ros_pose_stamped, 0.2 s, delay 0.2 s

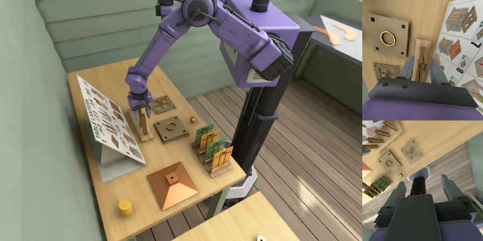R 395 -154 390, 0 0 -100, 0 -100 0, 94. L 523 145 139, 0 0 -100, 93 37 0, 42. Base. Camera 428 821 806, -8 -69 -72, -100 9 2
right_pose: {position: {x: 0.3951, y: -0.1543, z: 0.3899}, orientation: {x: -1.000, y: 0.000, z: 0.000, w: 0.000}}
right_gripper: {position: 0.0940}
left_pose: {position: {x: 0.5227, y: 0.1452, z: 0.1389}, orientation: {x: -0.563, y: -0.826, z: 0.000, w: 0.000}}
left_gripper: {position: 0.0423}
base: {forward: 0.0000, left: 0.0000, turn_left: 0.000}

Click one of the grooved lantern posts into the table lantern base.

right_pose: {position: {x: 0.3951, y: -0.1542, z: 0.3898}, orientation: {x: -1.000, y: 0.000, z: 0.000, w: 0.000}}
left_pose: {position: {x: 0.5221, y: 0.1455, z: 0.1368}, orientation: {x: -0.563, y: -0.826, z: -0.001, w: 0.000}}
left_gripper: {position: 0.0023}
base: {forward: 0.0001, left: 0.0000, turn_left: 0.000}
